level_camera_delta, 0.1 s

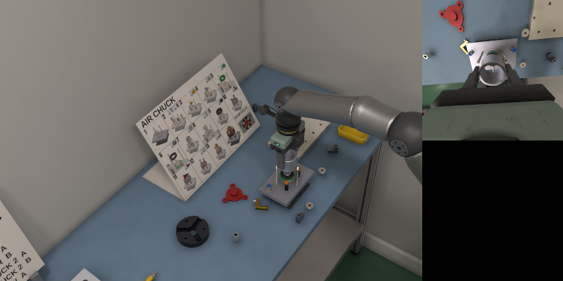R 125 1106 1037, 0 100 0, 63 0 78, 57. Base. Camera 1256, -6 70 71, 100 9 0

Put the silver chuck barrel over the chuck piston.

R500502500500500500489 B500500500
